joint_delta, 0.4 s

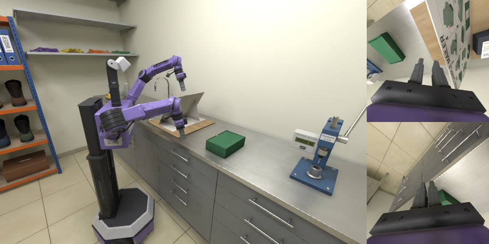R joints 156 56 42 116 -40 -92 73, 475 -265 133, 25 0 -97, 0 100 0, 9. L joints 151 24 60 71 -8 -114 80, 523 131 340, 26 -9 -96, -5 99 -10, 24. Torso joints 675. Base. Camera 358 -1126 579, 12 92 -37, 99 -13 2

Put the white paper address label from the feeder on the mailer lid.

R500500500500500500500501 L501779481635432589454500 B500500500
